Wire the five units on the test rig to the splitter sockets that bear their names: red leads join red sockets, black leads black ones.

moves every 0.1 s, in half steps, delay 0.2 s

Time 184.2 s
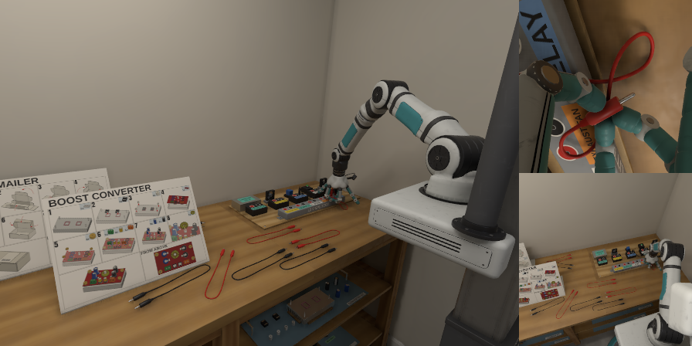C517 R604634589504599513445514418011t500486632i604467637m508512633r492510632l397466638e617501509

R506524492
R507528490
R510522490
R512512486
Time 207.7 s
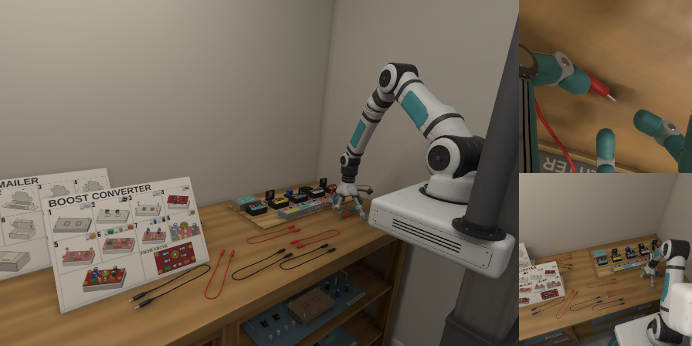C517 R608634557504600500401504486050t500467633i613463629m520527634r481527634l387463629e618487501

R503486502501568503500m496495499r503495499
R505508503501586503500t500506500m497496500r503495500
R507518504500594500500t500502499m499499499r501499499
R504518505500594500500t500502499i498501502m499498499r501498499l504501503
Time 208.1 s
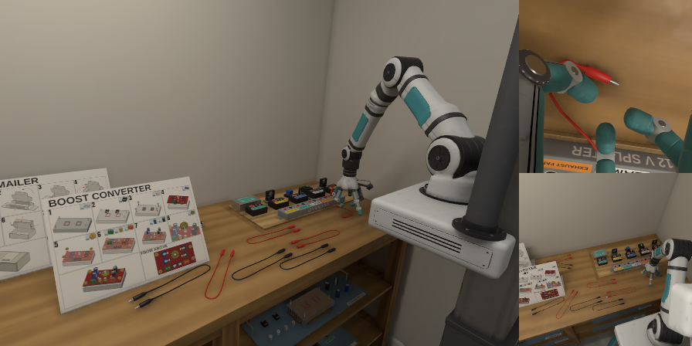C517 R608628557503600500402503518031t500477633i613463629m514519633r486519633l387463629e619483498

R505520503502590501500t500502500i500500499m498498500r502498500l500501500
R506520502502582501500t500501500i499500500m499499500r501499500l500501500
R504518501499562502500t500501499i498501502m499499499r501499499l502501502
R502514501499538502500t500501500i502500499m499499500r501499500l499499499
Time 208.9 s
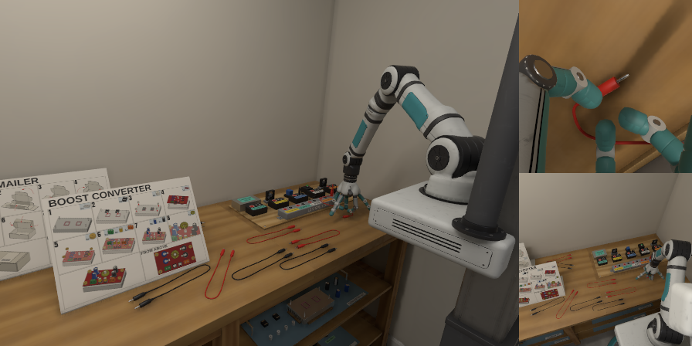C517 R609635559501600498464502593022t500482632i612464630m511516632r489516632l388464630e620489503

R501500498i498501502l500500499
R501514498502498501500t500500501i502499498m500499500r500500501l496499496
R501530498502496501500m500500501r500500501l493498493
R500536500500496500500
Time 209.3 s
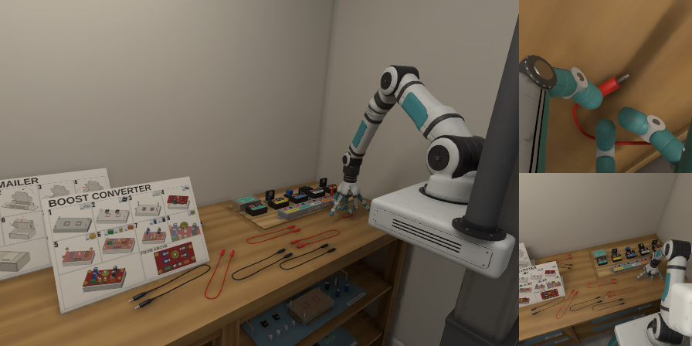C517 R609635559501600498464502593021t500482632i611464631m511515632r489515632l393465634e620489503

R500532500
R501522498l496498496
R502512497
R501504498l496498496
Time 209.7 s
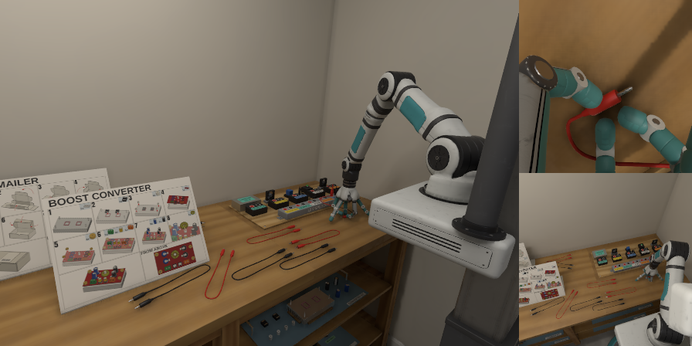C517 R609642559501600498462502592022t500482633i612463629m511515633r489515633l390465632e619494506

hold
Rt500502500m499499500r501499500l498500498
Rt500505500m497496500r503496500l499500499
hold
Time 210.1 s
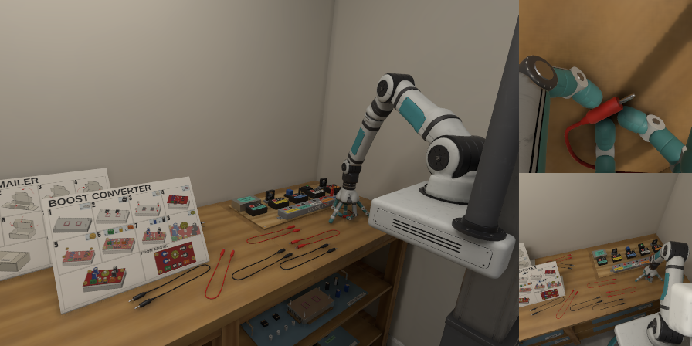C517 R609644559501600498462502592021t500482633i613463629m511515633r489515633l388463630e619495506

Rt500505500m497496500r503496500
Rt500501500m498498500r503496500
Rt500501499i500500501m499499499r501500499
Rt500502498i497501503r501499498l501500500
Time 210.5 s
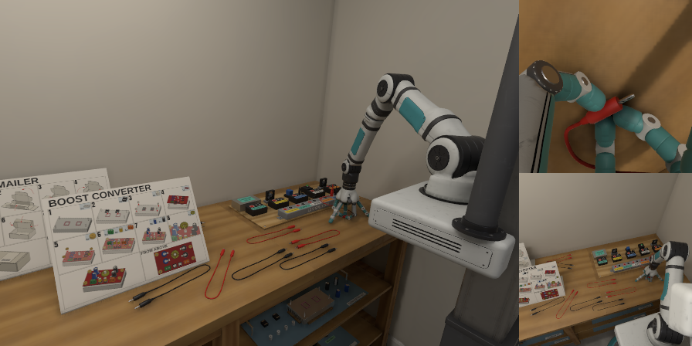C517 R609644559501600498462502592012t500486633i613463629m509512633r491511633l389464631e619495506

Ri496502504l502501502
Ri494502505r500499499l502501502
Ri494502505l501500501
Ri494502505
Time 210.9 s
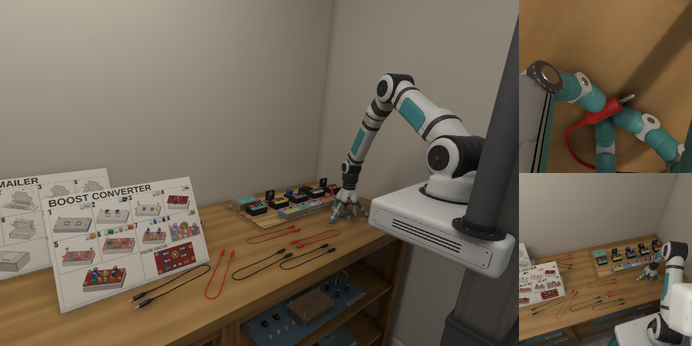C517 R609644559501600498462502592012t500486632i610464632m508512632r492511632l392465633e619496506

R501498498
R501496498i495502504l502501501
R501490498
R501470498500498500500
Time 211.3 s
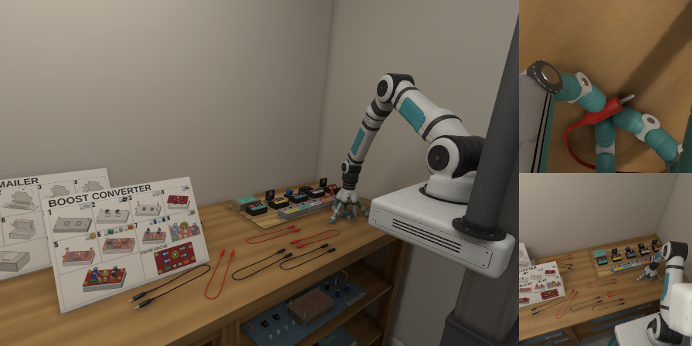C517 R609644559501600498462502592012t500486632i606466635m508512632r492511632l392465634e619495506

R499448497501494498500m500498499l504501503
R500422490501478498500
R498410482503460499500
R496422473502440497500
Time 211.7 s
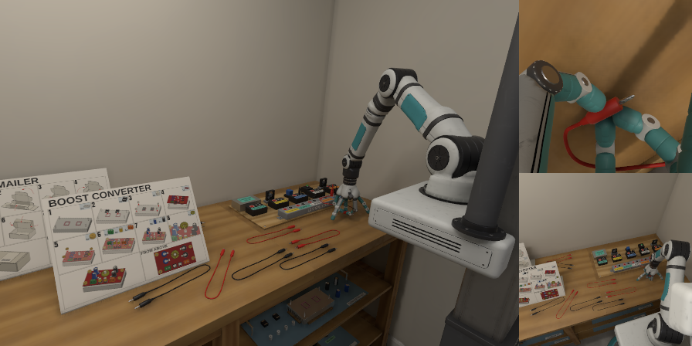C517 R609637559501600498458502591012t500486632i602467638m509512632r492511632l395466636e620491504

R495448465502422497500
R493474464501414496500
R494490462502412494500
R494500462500410493500
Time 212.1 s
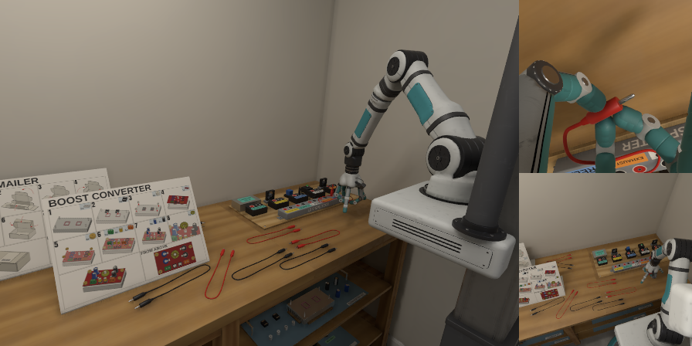C517 R608622553503600502421501561012t500486632i602467638m509512632r492511632l398467638e620478494

R494504462498410492500
R492510468498412492500
R487516479500418493500
R473510508500426493500
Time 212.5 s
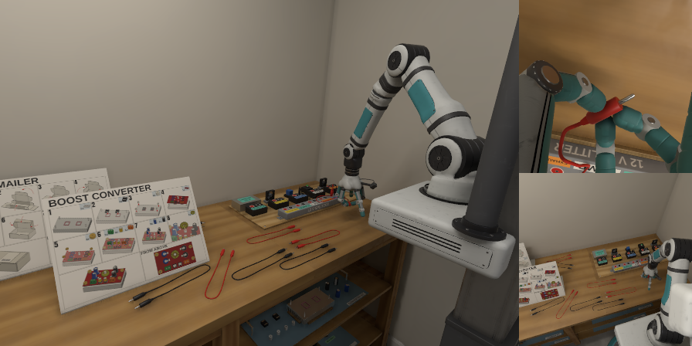C517 R607623545507600505400507499012t500486632i602467638m509512632r492511632l398467638e618475490

R458498541501434496500
R444484571501442498500
R437478585501448498500
R435476592504450498500
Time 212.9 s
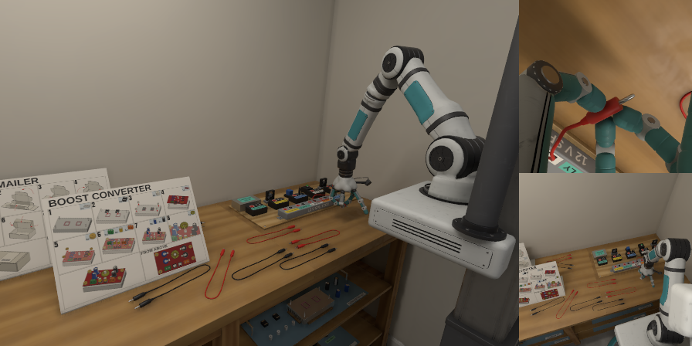C517 R600624550507599509415511448012t500486632i602467638m509512632r492511632l398467638e614476490

R440486585504454498500
R455514563503466499500
R470542540501478498500
R487550520503488499500
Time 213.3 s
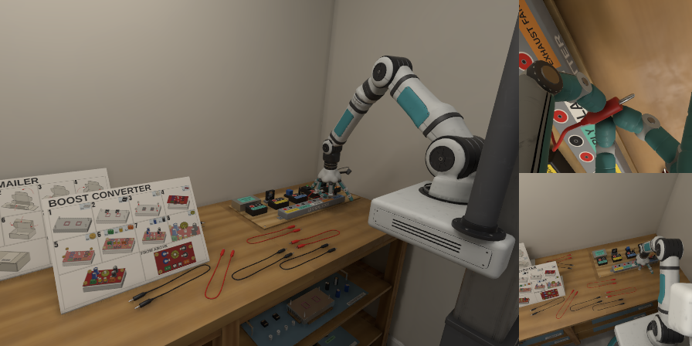C517 R586621569506599513439513422012t500486632i602467638m509512632r492511632l398467638e609483495

R498544506502496501500
R504534498
R502528497
R501522498
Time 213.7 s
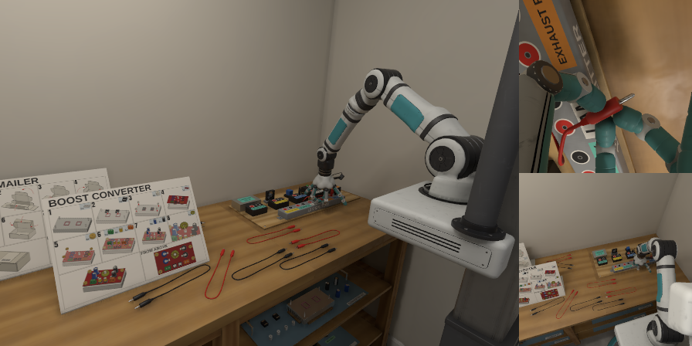C517 R583631573505599513445514418012t500486632i602467638m509512632r492511632l398467638e606492500

R501518498
R502514497
R503518495
R504524493i499500500r499500502l501500500
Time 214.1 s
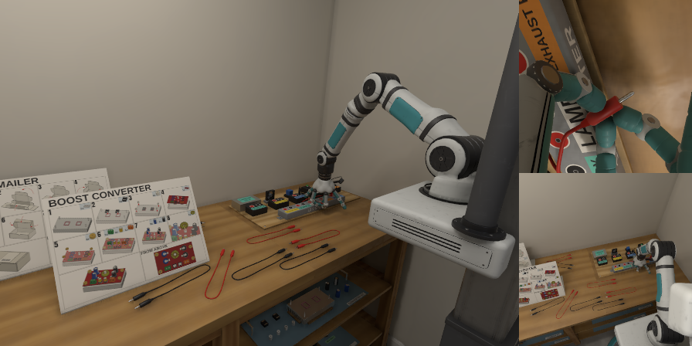C517 R583635573504599513445514418012t500486632i602467638m509512632r492511631l398467638e605496502

R506526492m499499499r500500501
R508518491
R506490495
R506456492
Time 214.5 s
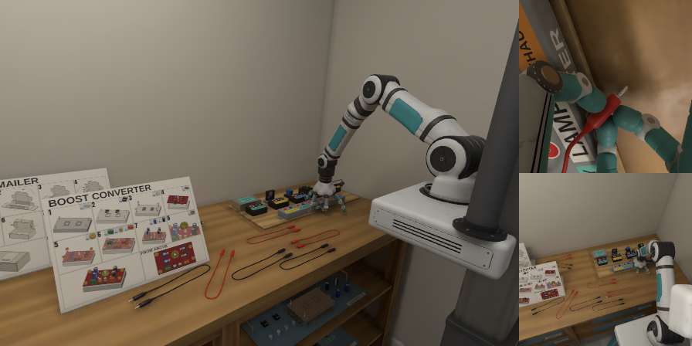C517 R584639571504599513445513418011t500487632i601467638m509512632r493511631l399467638e605497503

R503430492r501498499
R487410501500510500500r502498498
R467404514502522501500t500500501
R434426530503540502500
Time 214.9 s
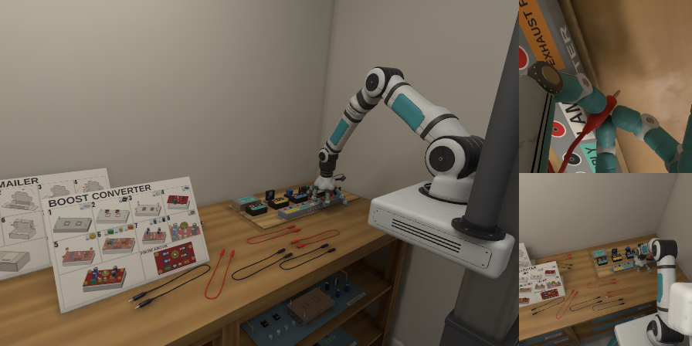C517 R584628570505599514444514418010t500487632i601467638m508511631r492511632l399467638e606491500

R406458542503554502500
R394490549505562503500t500501499
R398514547507560504500
R424544533505546503500
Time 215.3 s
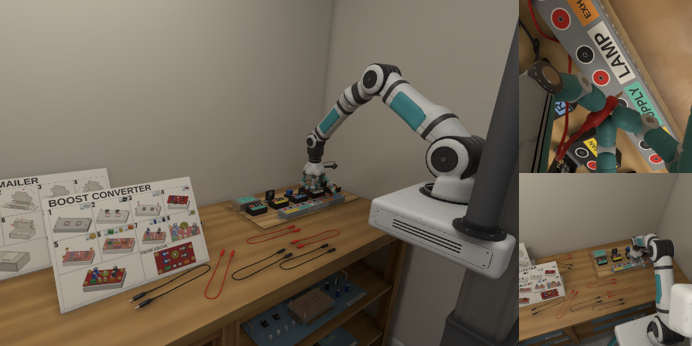C517 R568615578508599514421514441011t500486633i601467638m508511631r493511631l399467638e601489496

R454566522503528502500
R482568509503514502500
R496554502
R502536497
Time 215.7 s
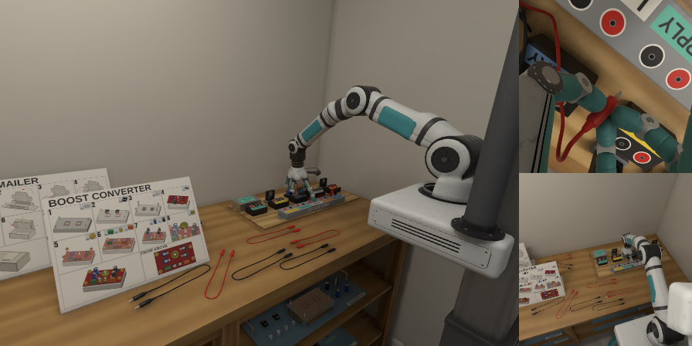C517 R553626584511598514407515467010t500487633i601467638m508511631r493511631l399467638e592507501

R503526495
R507514490
R507502486
R507490483
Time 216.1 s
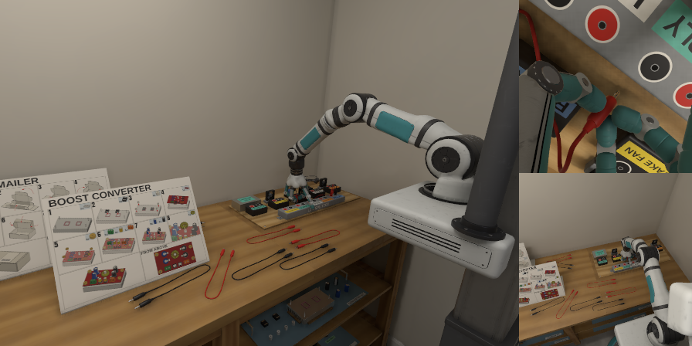C517 R553634584510598514406514468010t500487633i601467638m508511631r493511631l399467638e590513503

R508488481
R510488482
R507490486
R504484491
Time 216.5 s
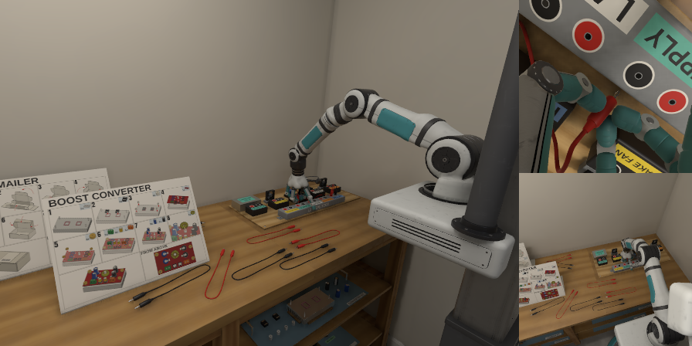C517 R555633580510598515406514468010t500487633i601467638m508511631r493511631l399467638e590509502

R502476497
R503464499
R503454502499502502500
R502438516502516504500
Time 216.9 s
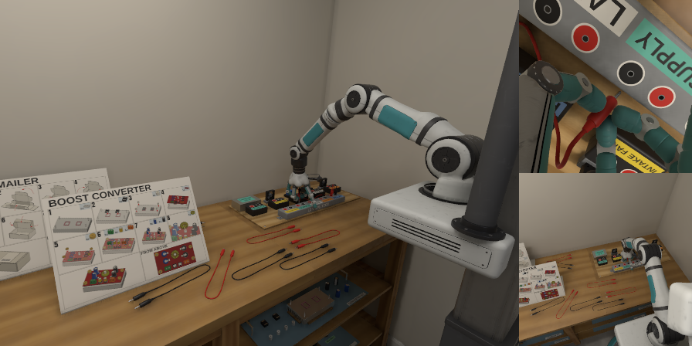C517 R555629579510598515406514468010t500487633i601467638m508511631r493511631l399467638e591505501

R499430533505532506500
R497440561508556510500
R499462584512576515500
R499482591512580518500
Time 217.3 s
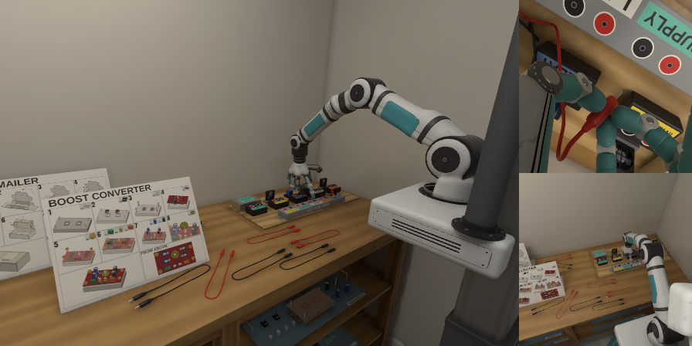C517 R555616584509598516402511484010t500487633i601467638m508511631r493511631l399467638e593500499

R498494581510572517500
R499516555509550511500
R501536527505528506500
R500548510503512502500
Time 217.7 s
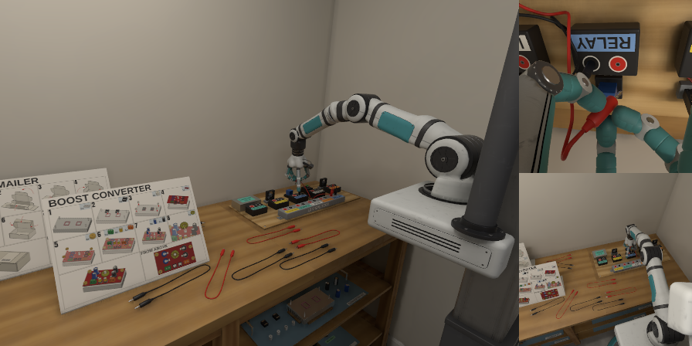C517 R554613602507598518408499539010t500487633i601467638m508511631r493511631l399467638e594513505

R502550501
R501540498502500501500
R501526498
hold
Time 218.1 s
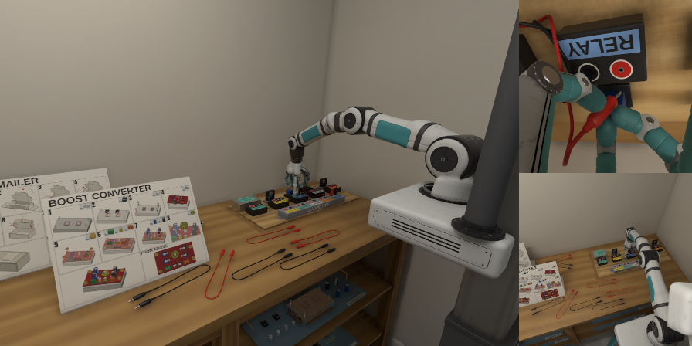C517 R554624605507598519411498546010t500487633i601467638m508511631r493511631l399467638e593524508

hold
hold
hold
R505502496502498504500
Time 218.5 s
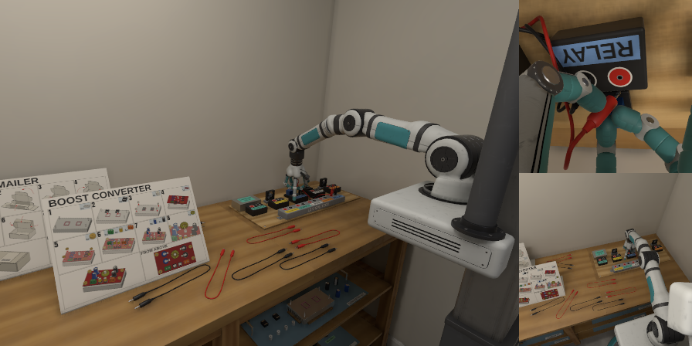C517 R554626605507598520411497546010t500487633i601467638m508511631r493511631l399467638e593526508

R510506492504498505500
R514508490503500507500
R511506491503500507500
R507508493
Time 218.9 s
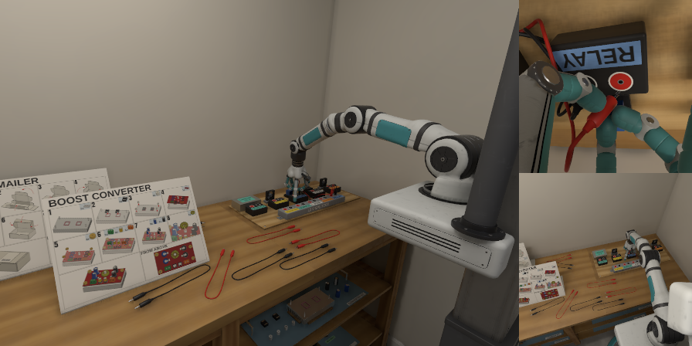C517 R555627604504598521411494546010t500487633i601467638m508511631r493511631l399467638e594523508

R501508496
R498508496
R497504498t500501500
R497500498
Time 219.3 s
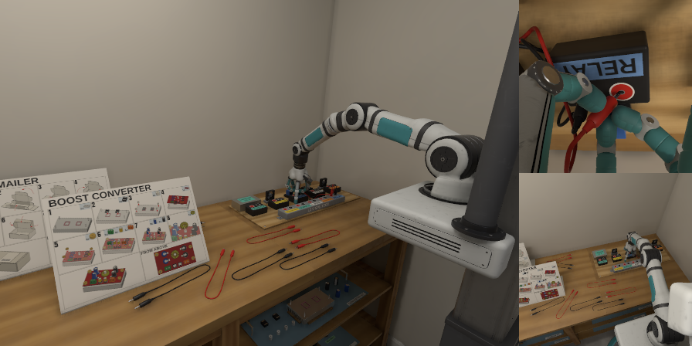C517 R555629603502597522411491545010t500487633i601467638m508511631r493511631l399467638e595521508

R494498498
R492498497497500501500
R491500496494500501500
R490502493493500500500
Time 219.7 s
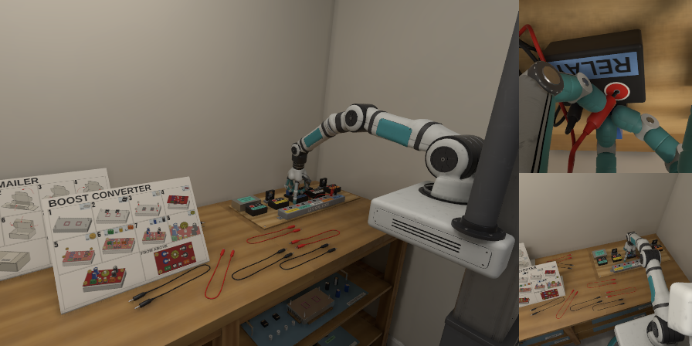C517 R554630603502598522411492545010t500487633i601467638m508511631r493511631l399467638e594522508

R492502494493500500500
R493500496493500500500
R496500495494500501500
R498500496
